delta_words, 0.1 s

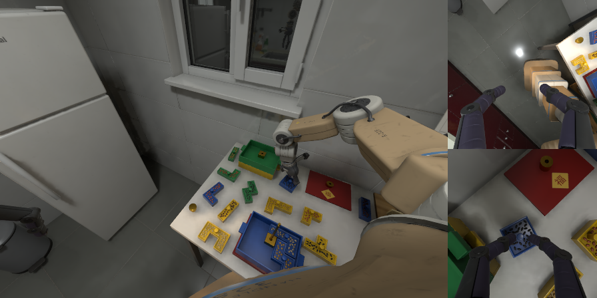R 325 614 453, 39 91 11, 25 0 -97, 21, tips 0 -19 146, 0 18 146. L -379 312 93, 0 100 0, 90 0 43, 59, tips 0 38 146, 0 -38 146. Base. Head -26 43. Camera 1478, 0 68 73, 100 0 0

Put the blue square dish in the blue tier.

R down 18 away 2 tipaway 0 open 1t500501500i500500500 L right 0 open 1t500500500i500500500 B500500500
